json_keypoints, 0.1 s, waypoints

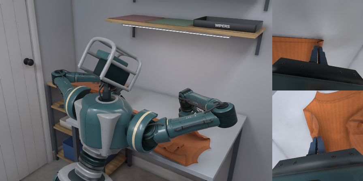R 430 -220 891, 32 1 -95, -95 0 -32, 4. L 438 320 857, 37 0 -93, 93 0 37, 5. Base. Camera -720 -771 1601, 72 58 -38, 63 -77 2
{"right": {"points": [392.0, -220.9, 1004.3, 441.8, -220.2, 894.5, 419.0, -220.2, 886.8]}, "left": {"points": [393.9, 320.0, 968.1, 449.9, 319.9, 861.3, 426.9, 319.9, 852.1]}, "base": [0.0, 0.0, 0.000]}

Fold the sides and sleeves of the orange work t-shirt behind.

{"right": {"points": [343.1, -220.3, 954.4, 396.5, -219.6, 846.4, 374.4, -219.6, 838.0]}, "left": {"points": [356.6, 320.0, 936.8, 423.9, 319.8, 836.7, 402.1, 319.7, 825.1]}, "base": [-0.1, 0.0, 0.000]}
